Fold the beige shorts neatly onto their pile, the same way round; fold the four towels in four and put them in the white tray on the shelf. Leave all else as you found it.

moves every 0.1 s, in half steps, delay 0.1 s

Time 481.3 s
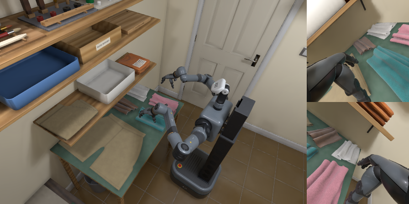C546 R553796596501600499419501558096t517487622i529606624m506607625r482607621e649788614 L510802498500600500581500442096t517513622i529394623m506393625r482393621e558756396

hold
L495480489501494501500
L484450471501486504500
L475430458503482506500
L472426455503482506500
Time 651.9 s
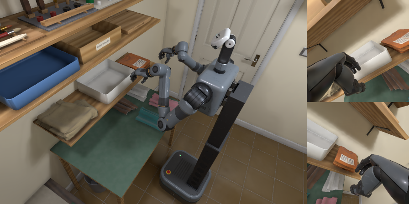C546 R532715572483598512433480571040t517518624i526575624m506575624r485575621e620735573 L488718508479597515588526460040t517481623i526425625m506425624r485425621e537748441

B500500533
B500500526
R501500501 L501498501500502500500 B500500520
R501500501500502500500 L503498503 B500500514
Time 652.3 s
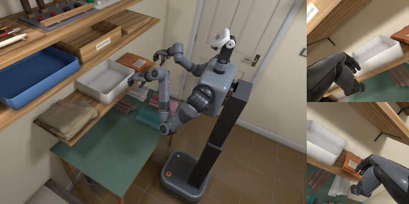C546 R523715564482598510427480565040t517518624i526575624m506575624r485575621e609735573 L485718496478597513591526469040t517481623i526425625m506425624r485425621e540748433

R503500503
hold
hold
hold
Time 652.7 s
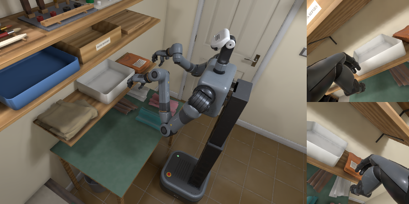C546 R521715562482598510426480564040t517518624i526575624m506575624r485575621e606735573 L484717494477597513592526470040t517481623i526425625m506425624r485425621e541748431

hold
hold
hold
R500504500 L500504500
R500516500e500516500 L500516500e500516500
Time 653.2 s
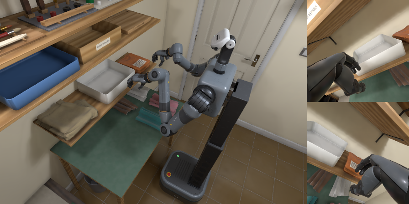C546 R522715562482598510426480564040t517518624i526575624m506575624r485575621e607735573 L484717494477597513592526470040t517481623i526425625m506425624r485425621e541748431

R500532500e497534500 L500532500e499534501
R500544500e500544500 L500544500e500544500
R500552500e507546499 L500552500e507546493
R500552500e509546497 L500552500e507546493
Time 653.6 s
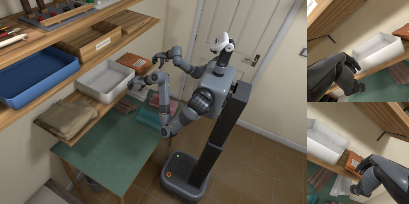C546 R522721563482598510426480564040t517518624i526575624m506575624r485575621e607741573 L485724494477597513592526470040t517481623i526425625m506425624r485425621e541754431

R501544499e503544500 L501546499e503544497
R501538499e499540501 L501540499e499542501
R500540500e500542500 L500540500e499542501
R499540501e499542499 L499540501e499540501
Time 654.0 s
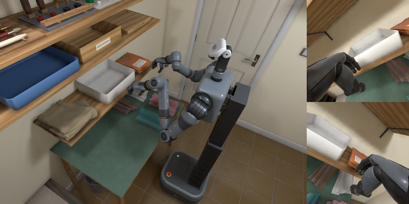C546 R522732562482598510426480564040t517518624i526575624m506575624r485575621e608751573 L485734494477597513592526470040t517481623i526425625m506425624r485425621e542763430

R499540501e499540501 L500538500e499540501
R500540500e500540500 L500540500e500542500
R501540499e500540500 L500540500e500540500
R501532499e494538500 L500532500e494538505
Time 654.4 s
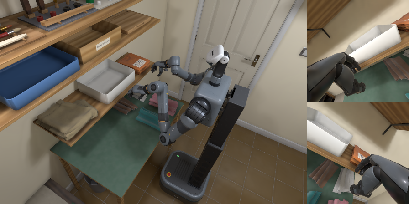C546 R522741563482598510426480564040t517518624i526575624m506575624r485575621e608759573 L484743494477597513592526470040t517481623i526425625m506425624r485425621e542772430

R500518500e489528502 L501518499e490528510
Le494512505
L500500500
hold
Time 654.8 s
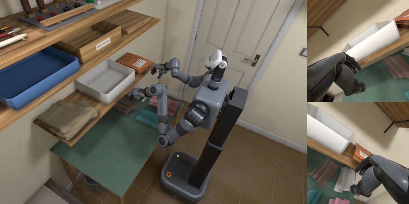C546 R521745563482598510426480564040t517518624i526575624m506575624r485575621e606765573 L484747494477597513592525470040t517481623i526425625m506425624r485425621e541778431

hold
hold
R513534493500498497500t500498500i500503500m500502500r500503500 L507534499497506497500t500503500i500497500m500497500r500497500
R526566487497496494500 L517566495495512494500
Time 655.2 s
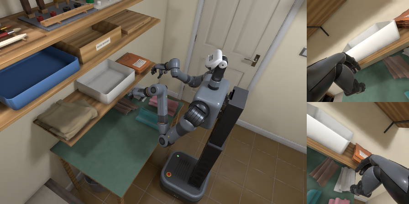C546 R522745562482598510426480564040t517518624i526575624m506575624r485575621e607765573 L485747494477597513592526470040t517481623i526425625m506425624r485425621e541778431

R536578483497494494500 L523578492493516493500
R537576481499494493500 L526574492493516493500
R535580481499494493500 L526574492493516493500
R530580483496494493500 L523574492493516493500
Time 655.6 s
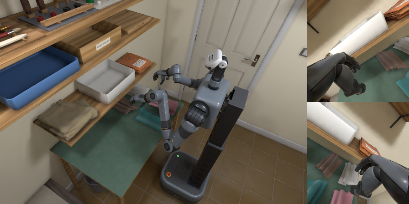C546 R528760559486599508423484562044t517517623i526577625m506577624r485578621e621770570 L489762493483598510589519459045t517484623i526423625m506422624r485422621e551782422

R530580483496494493500e570504490 L523572492493514493500
R530578480499494493500 L524570491493514493500
R532578478499494493500 L527570491493514493500
R532578478497494494500 L527568491496514493500
